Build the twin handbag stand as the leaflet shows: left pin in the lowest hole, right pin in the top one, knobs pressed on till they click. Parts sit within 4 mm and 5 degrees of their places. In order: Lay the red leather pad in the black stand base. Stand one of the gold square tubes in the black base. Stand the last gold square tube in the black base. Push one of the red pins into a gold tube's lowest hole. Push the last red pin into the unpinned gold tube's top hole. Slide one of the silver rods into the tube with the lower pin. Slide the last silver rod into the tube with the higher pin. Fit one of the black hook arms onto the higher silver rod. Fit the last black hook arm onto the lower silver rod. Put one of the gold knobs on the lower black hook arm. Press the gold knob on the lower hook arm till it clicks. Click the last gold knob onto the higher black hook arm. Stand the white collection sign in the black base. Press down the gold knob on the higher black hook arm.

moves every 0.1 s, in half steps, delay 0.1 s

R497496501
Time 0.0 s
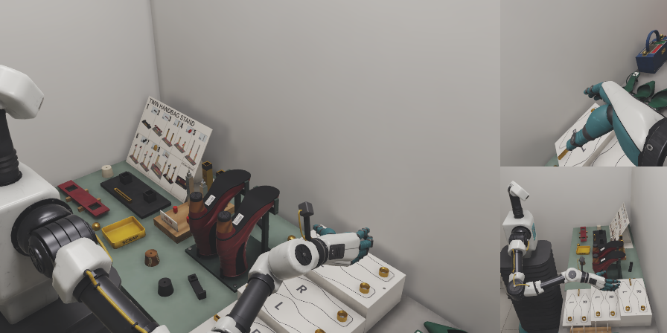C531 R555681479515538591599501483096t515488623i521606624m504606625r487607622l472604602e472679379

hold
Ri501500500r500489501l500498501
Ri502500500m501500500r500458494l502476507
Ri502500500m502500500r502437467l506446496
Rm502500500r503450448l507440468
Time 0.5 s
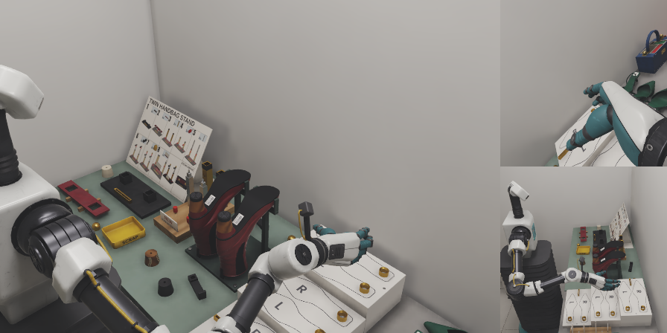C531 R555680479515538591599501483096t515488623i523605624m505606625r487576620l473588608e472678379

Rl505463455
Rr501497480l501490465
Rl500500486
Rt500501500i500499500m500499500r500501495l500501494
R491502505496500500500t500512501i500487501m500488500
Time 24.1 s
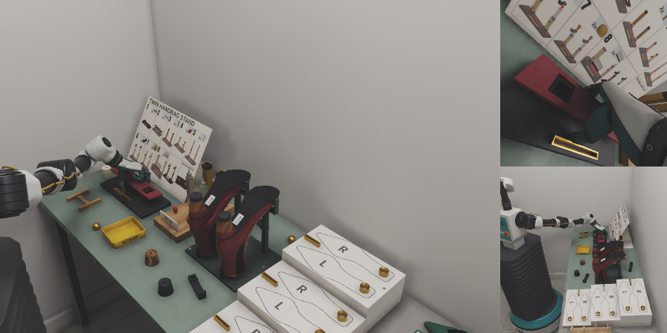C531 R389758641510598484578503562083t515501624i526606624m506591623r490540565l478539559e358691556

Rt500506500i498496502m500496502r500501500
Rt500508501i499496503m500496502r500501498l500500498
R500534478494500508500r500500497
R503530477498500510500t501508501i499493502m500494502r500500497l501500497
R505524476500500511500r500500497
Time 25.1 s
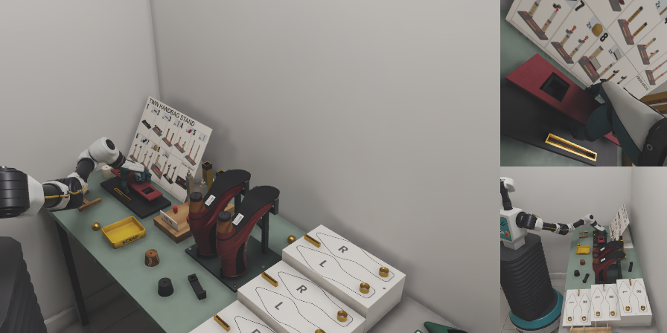C531 R391757640505599490576503565068t515510625i524601625m507585624r490540560l478540555e362704548

R504492491507498509500i500491499
R502488494508498507500m500509500r500500504
R502488494507498505500m500502500r500500505l500500502
R502490496i500501500
Ri500502501m500499500r500500501
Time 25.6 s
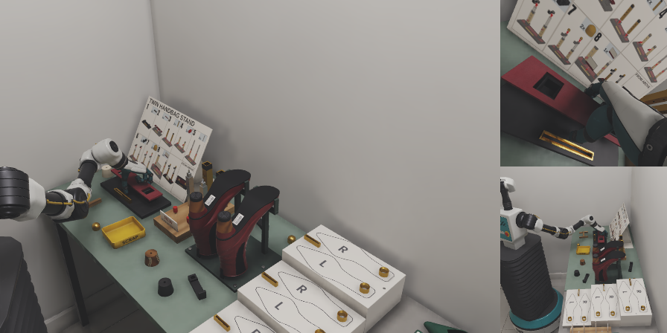C531 R392756639499600496575503566075t515502625i523590625m506594625r490540566l478540557e366709543

Rl501499501
Rl501499501
Rr500500499
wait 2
R498484499503500499500
R497472503505498498500
R497464503507498499500
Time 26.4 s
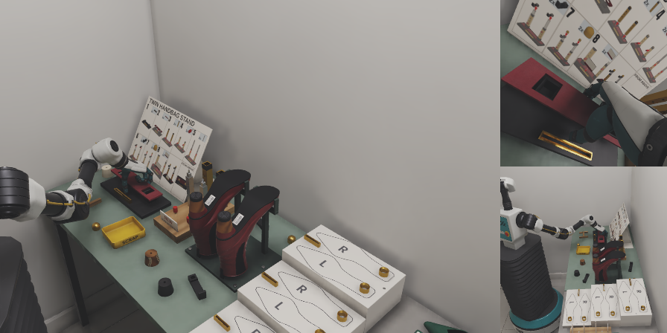C531 R392754639499600497575503567076t515502625i524592626m506593625r490540566l479539559e366709543

R497468501505498498500
R498478499
hold
hold
Rt500503500i500497500m500495500
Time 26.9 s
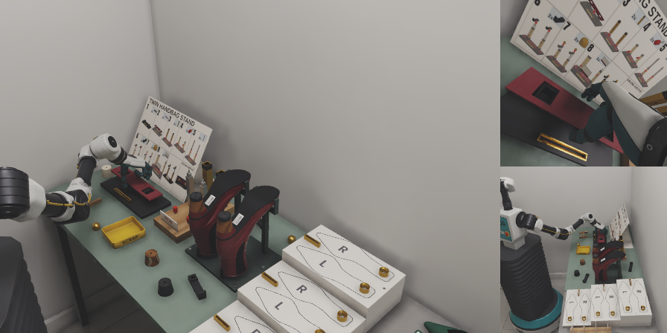C531 R392749640500600500574500568076t515502625i524592626m506593625r490540566l479539559e366710543

hold
Ri500497500m500495500
Rt500502500i500497500m501495500
Rt500503500i500497500m501495500
Ri500497500m500495500
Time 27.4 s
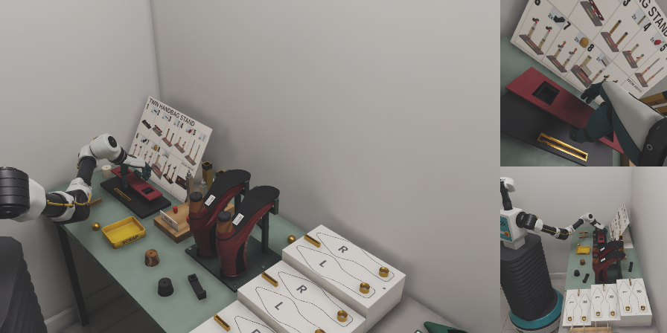C531 R392749640500600500574500568068t515504625i523588626m506586625r490540566l479539559e366710543

Rt500503500i500497500m500495500
Rt500503500i500496500m500495500
Ri500496500m500495500
Rt500503500i500496500m500495500
Rt500498500i500496500m499500500
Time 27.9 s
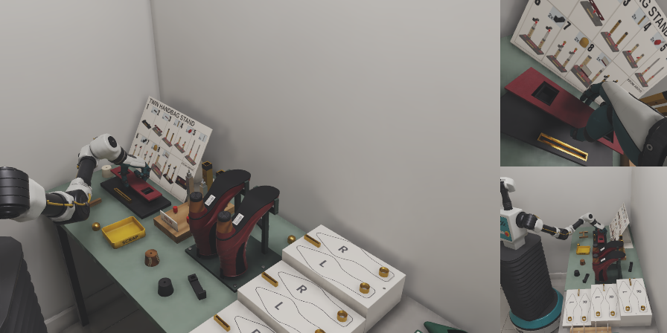C531 R392749640500600500574500568058t516508625i523582626m506579626r490540566l479539559e366710543

Ri500495500m500501500
Ri500495500
Rt500499500i500495500
Ri500499500m500499500
Rt500507500i500497499m500496499r500500499l500500499
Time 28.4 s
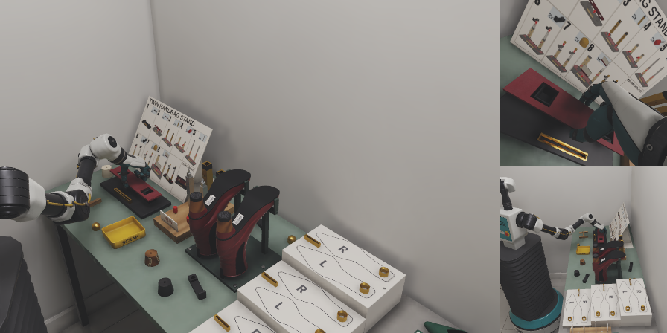C531 R392749640500600500574500568058t515505625i524576626m506579626r490540566l479539559e366710543

Rt500514499i500495499m500493498r500500497l500500497
Rt501517499i499493499m500493498
Rt501515499i499492499r500500497l501500497
Rt501516499i499490499m500491499r500500497
Rr500500497l501501498
Rr500500497l500500498
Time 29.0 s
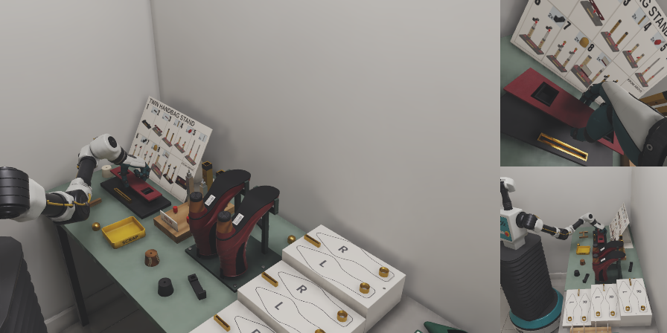C531 R392750640500600500574500568054t515508625i523577625m507577625r490540563l479539556e366710543

Rt501517499m499492498r500500497l500500498
hold
Rr500501498l500501498
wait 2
R504492500501498498500r499501499l500501499
R510488502503496499500
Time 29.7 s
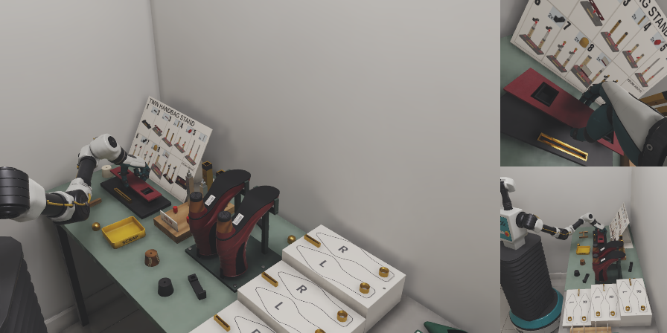C531 R392750640500600500574500568053t515508625i524576626m506576625r491541558l479541552e366710543

hold
Rr500501499
hold
hold
hold
hold
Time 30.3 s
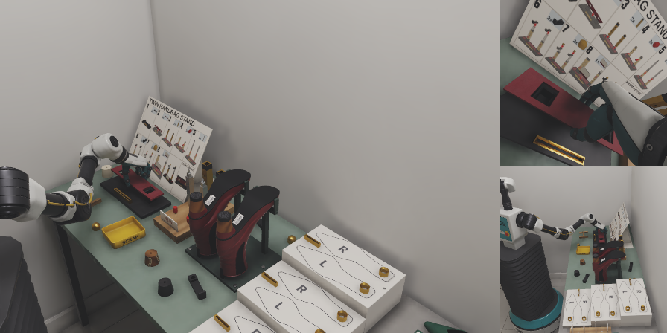C531 R393749640501600501573499569053t515508625i524576626m506576625r490542556l478541551e367710542

hold
R500500496498500499500
R500504496
R500512496498502499500
R499516497
R499520497
R499522497
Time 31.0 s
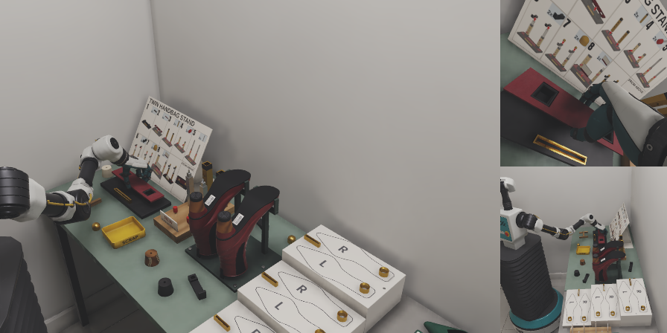C531 R393751640501600500573500568053t515508625i524576626m506576625r490542556l478541551e367710543

R499522497
R499520497
hold
hold
R497496497
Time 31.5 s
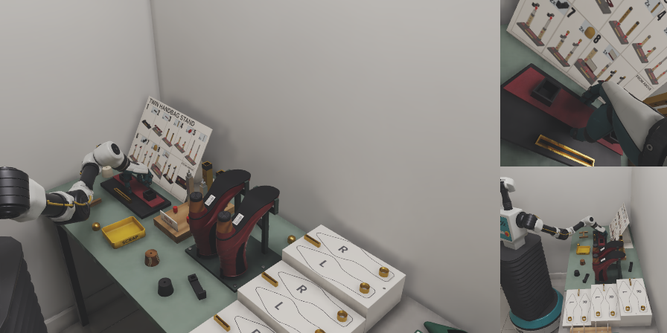C531 R394757640501600500573500568053t515508625i524576626m506576625r490542556l478541551e367710542

hold
hold
R499498497t500509500i500495499m500496499
Rt500499500i500499500m500499500
Rt500498500i500502500m500502500
Rt500497500i500505500m500505500
